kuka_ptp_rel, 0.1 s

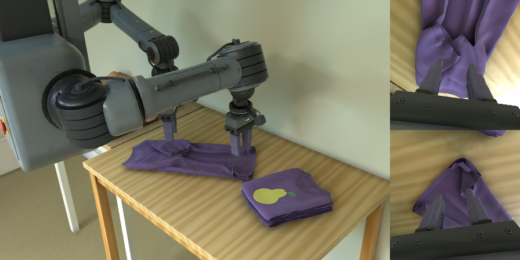R joints 96 11 -112 77 -71 10 55, 541 -62 84, 1 0 -100, -98 -21 0, 40. L joints 103 31 -115 117 -69 2 -47, 402 138 96, -1 0 -100, -66 -75 0, 44. Torso joints 525. Base. Camera -162 -980 777, 45 76 -47, 85 -53 -5

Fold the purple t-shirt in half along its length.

R: PTP_REL {A1 0.32, A2 0.74, A3 -0.55, A4 1.59, A5 0.79, A6 -0.09, A7 4.78}
L: PTP_REL {A1 -0.36, A2 -0.12, A3 -0.14, A4 -0.19, A5 0.19, A6 -0.35, A7 0.28}
L: GRIP(40.7)
